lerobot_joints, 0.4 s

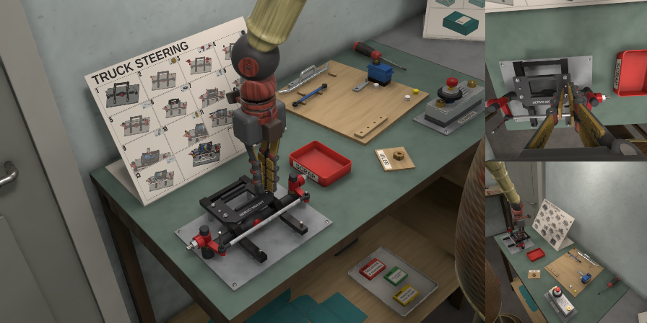R joints -38 27 41 86 0 26 -146, 459 340 959, 0 0 -100, 7 -100 0, 9. Torso joints 415. Base. Camera -200 773 1621, 68 -40 -61, -55 -83 -7
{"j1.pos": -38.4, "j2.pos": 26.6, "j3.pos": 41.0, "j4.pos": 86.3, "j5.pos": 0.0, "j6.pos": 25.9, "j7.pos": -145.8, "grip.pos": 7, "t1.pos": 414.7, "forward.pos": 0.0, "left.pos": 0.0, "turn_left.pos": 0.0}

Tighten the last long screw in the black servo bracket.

{"j1.pos": -38.0, "j2.pos": 26.0, "j3.pos": 41.3, "j4.pos": 87.1, "j5.pos": 0.5, "j6.pos": 25.4, "j7.pos": -94.4, "grip.pos": 6, "t1.pos": 414.7, "forward.pos": 0.2, "left.pos": 0.0, "turn_left.pos": 0.0}
